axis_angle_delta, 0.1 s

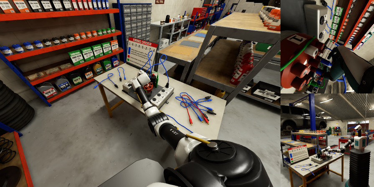R 685 -460 158, 31 -83 -46, 92 39 -9, 16, tips 18 24 107, 17 67 109, 6 44 65, -10 42 58, -22 41 52. Base. Head -30 42. Camera 77 -46 652, 62 -37 -69, -50 -87 1

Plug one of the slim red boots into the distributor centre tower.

position: -0.4 1.3 0.9; rotation: 0.62 0.76 0.20 0.1; gripper: 1.7; thumb: -0.1 0.0 -0.1; index: 0.0 0.2 -0.2; middle: 0.0 0.0 0.8; ring: 0.0 -0.1 0.5; little: 0.1 -0.2 0.5
base: 0.0 0.0 0.0
